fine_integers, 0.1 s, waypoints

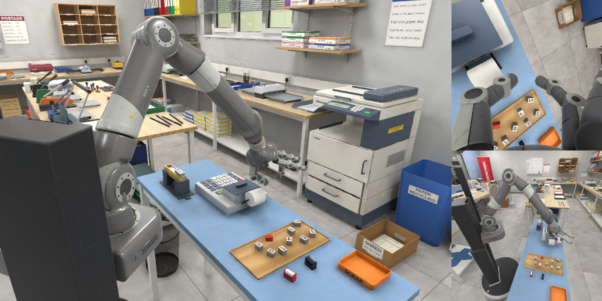R 622 -288 153, 41 -23 -88, 38 -83 40, 31, tips 0 -28 176, 30 122 160, 0 26 178, -30 125 157. Base. Camera -474 -505 694, 87 32 -36, 35 -94 0
62171,-28825,15300,26772,6699,5028,3065,0,-2826,17616,3034,12158,15978,0,2570,17783,-3034,12475,15699,0,0,0

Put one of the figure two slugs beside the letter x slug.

58707,-35965,12391,28536,5748,2835,3074,0,-2834,17610,3034,12492,15725,0,2600,17792,-3034,12403,15704,1,1,-12
